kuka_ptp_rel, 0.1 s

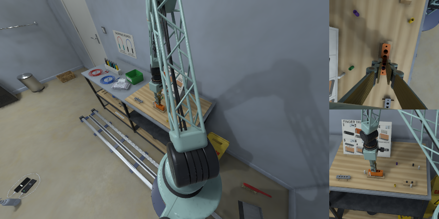R joints 40 45 121 0 15 -39, 530 -417 109, 0 0 -100, 0 100 0, 13. Torso joints 233. Base. Camera 27 148 860, 40 -52 -75, -80 -60 0

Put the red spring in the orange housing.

PTP_REL {A1 0.00, A2 0.11, A3 -0.02, A4 0.00, A5 -0.08, A6 -0.01}
GRIP(9.2)
